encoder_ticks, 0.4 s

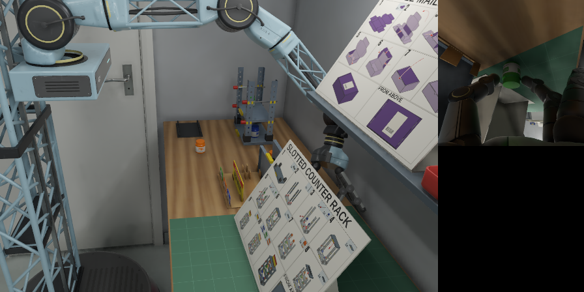R joints -2 82 -14 56 -13 60 40, 824 -189 846, -28 -42 -86, 83 -56 0, 44, tips 0 -35 176, 30 121 160, 0 32 178, -30 125 157. Torso joints 715. Base. Camera 349 -1068 1509, 15 88 -45, 99 -15 3
2026,2976,1884,2690,1897,2726,2508,44,0,-35,176,30,121,160,0,32,178,-30,125,157,715,0,0,2048

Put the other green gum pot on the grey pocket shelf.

2028,2981,1886,2687,1899,2721,2508,47,0,-36,176,30,126,156,0,34,178,-30,125,157,715,0,0,2048
